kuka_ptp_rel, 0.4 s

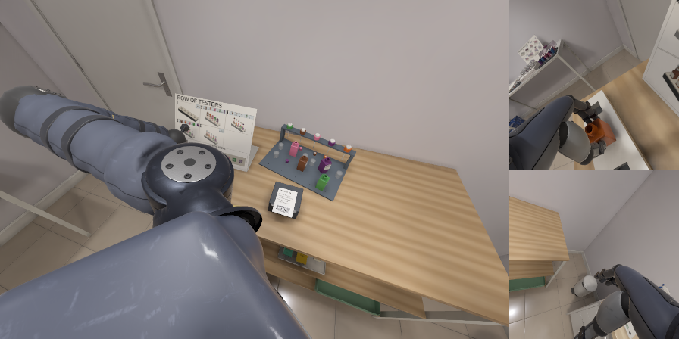R joints -50 82 98 121 95 -100 23, 352 -438 485, 0 0 -100, 100 0 0, 96, tips 15 -12 123, 21 106 124, 4 106 125, -13 107 122, -28 104 102. L joints 79 130 -127 102 -131 65 -44, -18 687 84, 1 1 -100, 78 -63 1, 30, tips 16 -24 124, 24 -69 125, 6 -69 125, -10 -43 56, -22 -42 51. Torso joints 818. Base. Head 63 51. Camera 85 67 684, 29 56 -77, 89 -46 0

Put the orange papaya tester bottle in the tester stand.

R: PTP_REL {A1 -0.04, A2 -0.13, A3 -0.05, A4 -0.11, A5 -0.03, A6 0.08, A7 -0.21}
L: PTP_REL {A1 -1.35, A2 0.86, A3 1.92, A4 1.20, A5 0.58, A6 0.62, A7 -0.56}
L: GRIP(34.8)
L: SET_thumb({thumb_x -2.6, thumb_y 34.4, thumb_z 10.7})
L: SET_index({index_x 2.5, index_y -18.9, index_z 4.3})
L: SET_middle({middle_x -0.1, middle_y -17.5, middle_z 5.8})
